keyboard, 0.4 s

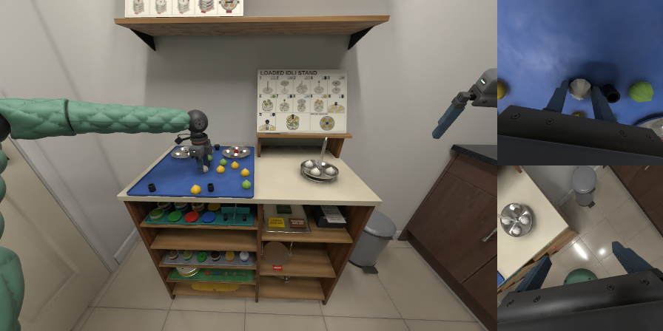R 469 116 323, 16 94 30, 88 0 -47, 110. L -201 375 639, 0 100 0, 20 0 98, 42. Base. Camera 397, 0 49 87, 100 0 0

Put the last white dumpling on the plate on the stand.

L> a1 x4
